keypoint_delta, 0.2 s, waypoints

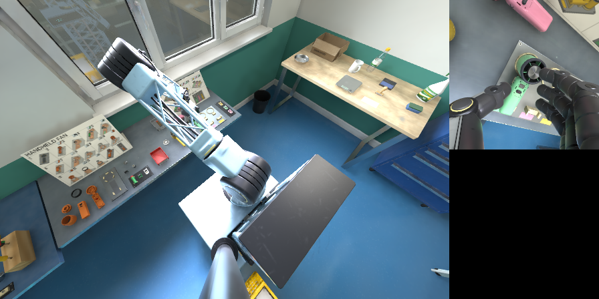R -255 911 787, 5 97 23, 35 -24 91, 43, tips 0 -34 175, 30 33 178, 0 32 178, -30 33 178. Camera 1025, 0 88 48, 100 0 0

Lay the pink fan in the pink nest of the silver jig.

R474500524495501482456504500t500500500i500500500m500499500r500500500
